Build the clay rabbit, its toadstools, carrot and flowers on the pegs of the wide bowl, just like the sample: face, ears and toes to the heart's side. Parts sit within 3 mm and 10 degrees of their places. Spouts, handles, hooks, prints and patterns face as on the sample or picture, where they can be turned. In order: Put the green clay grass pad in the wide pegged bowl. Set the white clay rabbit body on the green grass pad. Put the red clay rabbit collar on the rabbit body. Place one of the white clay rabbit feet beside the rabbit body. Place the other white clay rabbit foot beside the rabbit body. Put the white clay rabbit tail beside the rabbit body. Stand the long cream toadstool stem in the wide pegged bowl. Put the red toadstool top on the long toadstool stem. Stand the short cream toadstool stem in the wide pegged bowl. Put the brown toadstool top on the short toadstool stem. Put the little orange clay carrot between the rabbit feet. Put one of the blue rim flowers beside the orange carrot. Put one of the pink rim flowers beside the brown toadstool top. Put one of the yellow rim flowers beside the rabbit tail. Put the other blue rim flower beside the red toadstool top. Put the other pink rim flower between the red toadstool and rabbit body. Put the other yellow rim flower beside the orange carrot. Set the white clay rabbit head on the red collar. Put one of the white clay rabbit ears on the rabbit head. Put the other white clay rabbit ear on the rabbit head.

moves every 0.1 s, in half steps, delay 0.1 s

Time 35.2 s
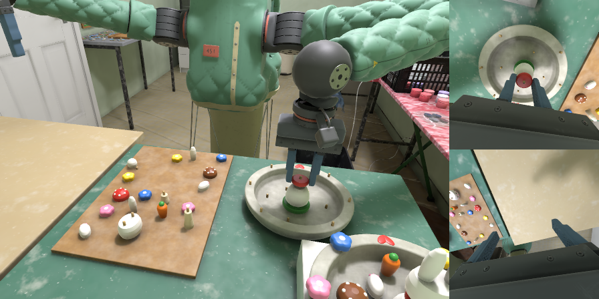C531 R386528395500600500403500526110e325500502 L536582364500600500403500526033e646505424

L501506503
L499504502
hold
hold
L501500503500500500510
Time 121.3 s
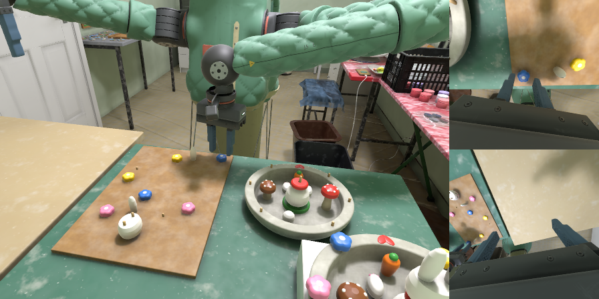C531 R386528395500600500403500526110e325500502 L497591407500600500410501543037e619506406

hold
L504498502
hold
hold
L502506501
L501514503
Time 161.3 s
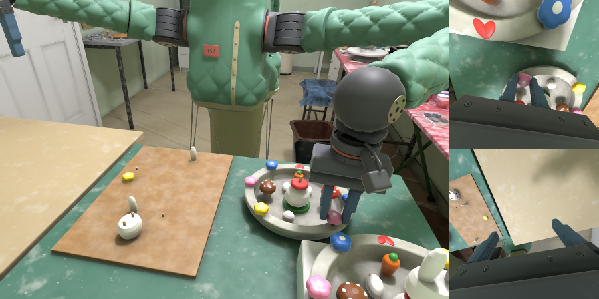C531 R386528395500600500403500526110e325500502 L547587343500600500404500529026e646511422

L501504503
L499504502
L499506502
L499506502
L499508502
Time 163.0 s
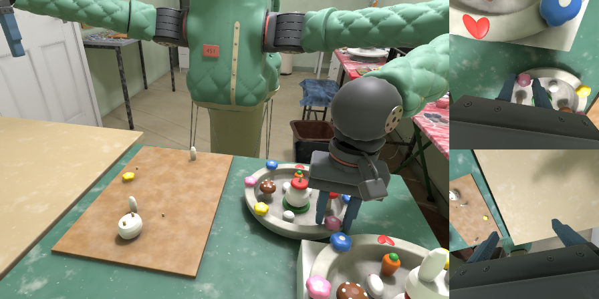C531 R386528395500600500403500526110e325499502 L547588343500600500405500530035e646512421

L471466514e473484482
L449472524500498500500e462480476
L426478532500494500500e451484467
L411486537500490500500e442488461
L401492541500490500500e431488457
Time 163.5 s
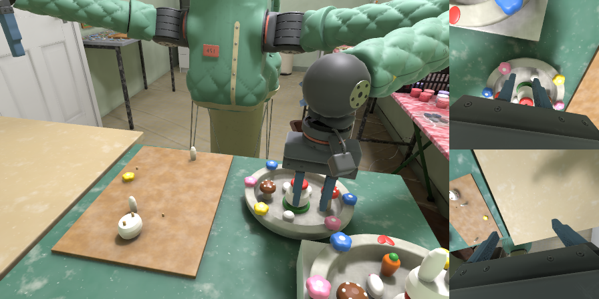C531 R386528395500600500403500526110e325499502 L531582350500600500403500526035e638507417

L400500543500490500503e431488459
L398504543500490500500e423492456
L401504541500490500500e422496457
L400508543502490501500e420498458
L402508544501490503500e416496461
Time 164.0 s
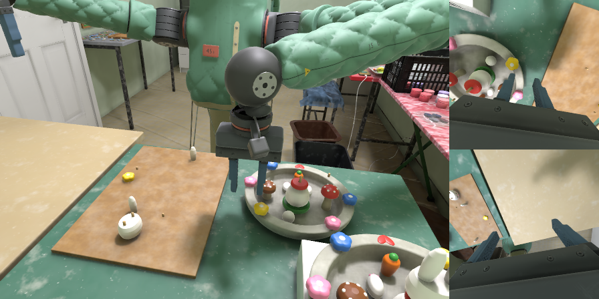C531 R386528395500600500403500526110e325500502 L504584361501600500401501516038e620503407

L400508543499488502500
L403508542500488500500
L401510541500490500500e404502465
L403508540499490502500e404502469
L403508540499490502500e407506473
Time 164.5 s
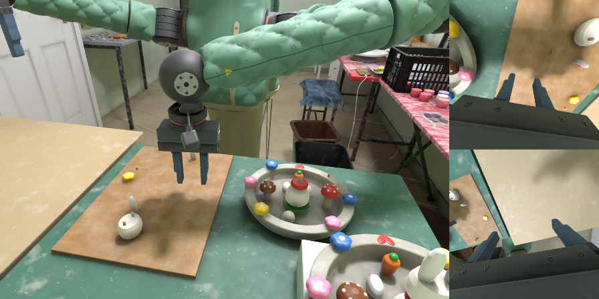C531 R386528395500600500403500526110e325499502 L477587372500600500400500506038e597501399

L402510544499490502500e400510474
L403508542500490500500e399510478
L405508541500490500500e399510482
L409508538499492502500e404512487
L423506535499494502500e416516489
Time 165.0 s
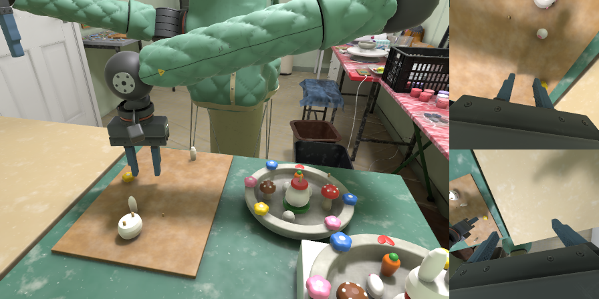C531 R386529395500600500403500526110e325499502 L451590383501600500400501497038e572501395

L447502524e440514493
L472500515e463512496
L491498507
hold
hold
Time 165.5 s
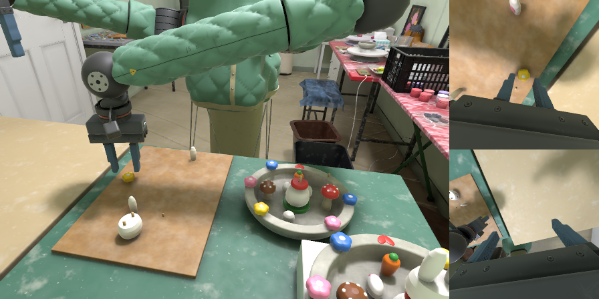C531 R386528395500600500403500526110e325499502 L443591386500600500400500496038e565501394

hold
L502498501
hold
L504498500
L506498500
hold
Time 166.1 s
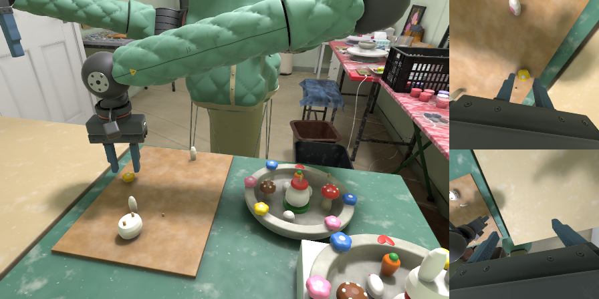C531 R386528395500600500403500526110e325499502 L443591386500600500400500496038e565501394

hold
hold
L502504501
L502512501
L502518501
L502518501
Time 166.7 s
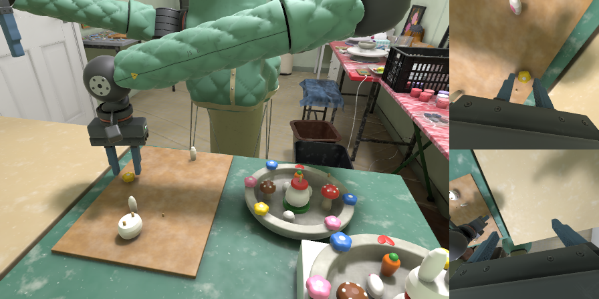C531 R386528395500600500403500526110e325499502 L443594386500600500400500496038e565503394

L502514501
L502508501
hold
L504498502
L504498502500498500481
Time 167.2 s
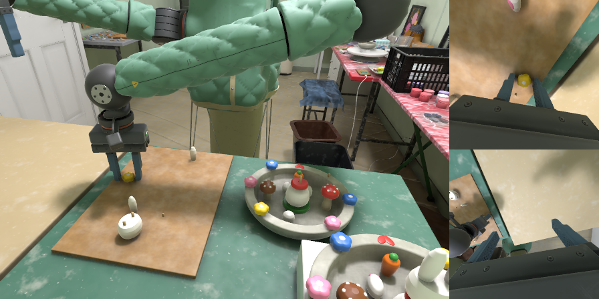C531 R386528395500600500403500526110e325499502 L443597385500600500400500496038e564504393

hold
hold
hold
L502494501
L502482501500500500492
L506470500e499492502
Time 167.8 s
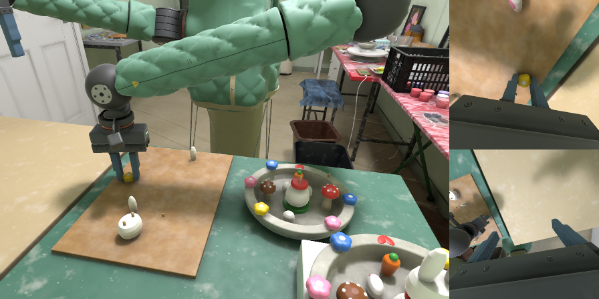C531 R386529395500600500403500526110e325499502 L443596385500600500400500495026e565504393

L526464500e518488503
L550462499500496500500e543488505
L580468500502492501500e571492507
L601476496500488500500e586494512
L610482495500484500500e595498515
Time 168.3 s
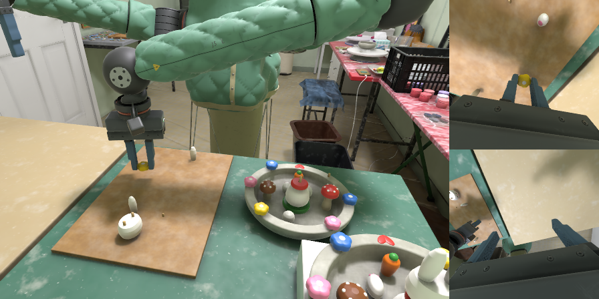C531 R386528395500600500403500526110e325499502 L459588385500600500401500490026e581498396

L612488496500484500500e598502519
L609490497500484500500e595506522
L612494496501482498500e593508525
L612494496501482498500e594508530
L610492495500484500500e592510533
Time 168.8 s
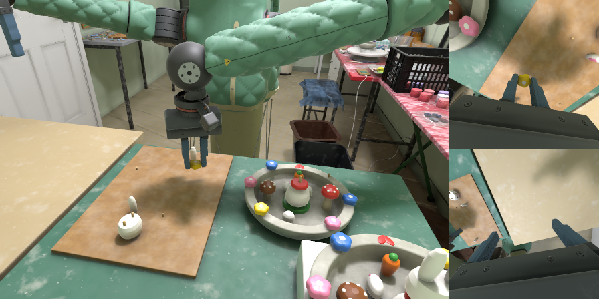C531 R386528395500600500403500526110e325500502 L488586383500600500403500474026e609498404

L612492496500484500500e593512538
L612494496500484500500e591516542
L612494496501484498500e588518545
L614494497501482498500e588522549
L610492495500482500500e585524552
